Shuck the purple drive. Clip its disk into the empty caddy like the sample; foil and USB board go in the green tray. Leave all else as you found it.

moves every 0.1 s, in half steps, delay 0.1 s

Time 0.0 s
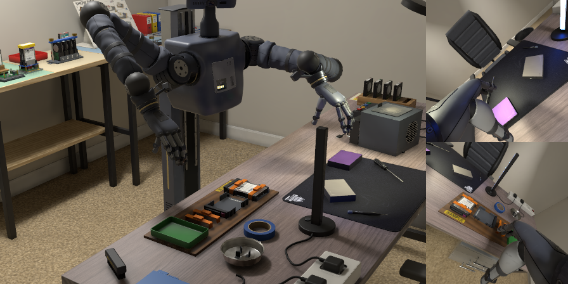C521 R468661652500600500577500436096t515488623i521606624m504606625r487607622l472604602e407572720 L595660710500600500423500564096t515512623i521394624m504394625r487393622l472396602e608635797

hold
R500494500 L500494500
R500482500e500482500 L500482500e500482500
R500466500e500464498 L500466502e500466500
R500454502e500456500 L500454502e500456500
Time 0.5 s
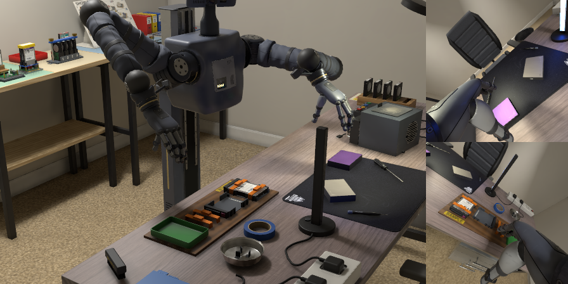C521 R468658652500600500577500436096t515488623i521606624m504606625r487607622l472604602e407570720 L595656710500600500423500564096t515512623i521394624m504394625r487393622l472396602e608633797

R500448502e501456506 L500448502e500452498
R500452500e500458504 L500452500e500456498
R500460500e500460500 L500460500e500460500
R500462500e500462498 L500462500e500462500
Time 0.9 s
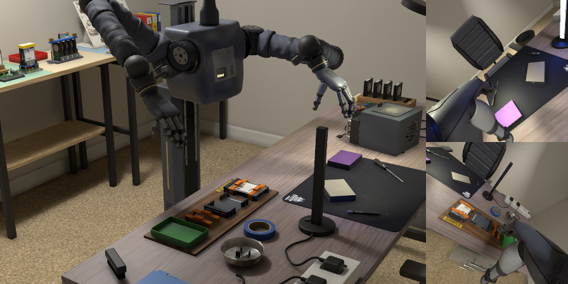C521 R468647652500600500577500436096t515488623i521606624m504606625r487607622l472604602e407560721 L595646710500600500423500564096t515512623i521394624m504394625r487393622l472396602e608623797

R500462500e500462498 L500462500e500462500
R500468500e500462496 L500468500e500464500
R500480500e501470492 L500480500e500474502
L500494500
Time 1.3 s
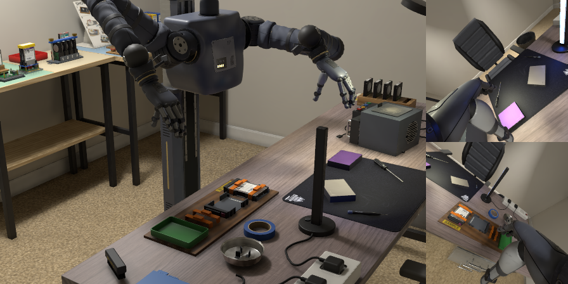C521 R468640652500600500577500436096t515488623i521606624m504606625r487607622l472604602e407552720 L595638710500600500423500564096t515512623i521394624m504394625r487393622l472396602e608615797

hold
hold
hold
hold
R502500500
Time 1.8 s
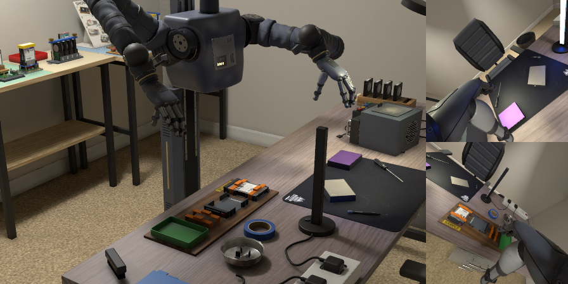C521 R468640652500600500577500436096t515488623i521606624m504606625r487607622l472604602e407550720 L595638710500600500423500564096t515512623i521394624m504394625r487393622l472396602e608614797

R510500499500500496500
R524498497497498488500
R539496493496496480500e484524488
R555494491495496474500e485532478
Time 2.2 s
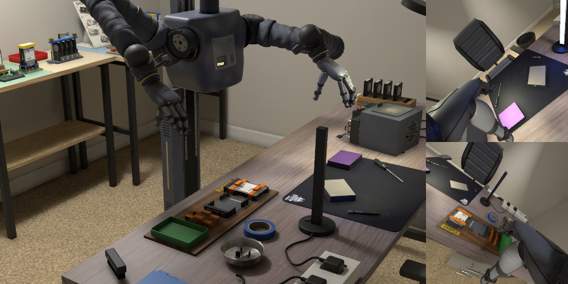C521 R472639651506600499577494437096t515488623i521606624m504606625r487607622l472604602e406552719 L595638710500600500423500564096t515512623i521394624m504394625r487393622l472396602e608614797

R569490488492496469500e481542472
R581486486490498463500e478554466
R589478483489500457500e479564462
R593472483491504455500
